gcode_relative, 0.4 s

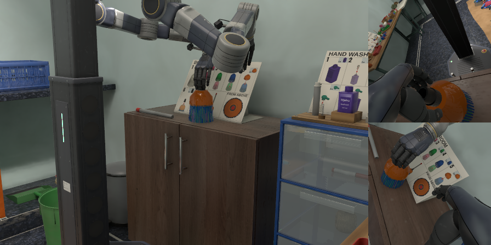R 431 -277 245, 0 0 -100, 77 63 0, 96, tips 15 -22 118, 21 115 118, 4 116 120, -12 116 116, -28 110 98. L 482 -35 163, 0 1 -100, 93 37 1, 54, tips 16 -12 124, 21 -81 126, 3 -81 126, -13 -79 122, -27 -79 109. Base. Camera -757 -1115 344, 71 68 -21, 69 -72 0

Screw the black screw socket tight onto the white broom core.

T1 G91 G1 X0.0 Y0.7 Z0.2
T2 G91 G1 X-1.9 Y-0.6 Z0.1 A-0.1 B0.0 C44.9 S53.7
T2 M100 (thumb) 0.0 -1.0 0.1
T2 M100 (index) 0.0 0.9 0.1
T2 M100 (middle) 0.0 1.2 0.0
T2 M100 (little) 0.0 -2.5 0.1
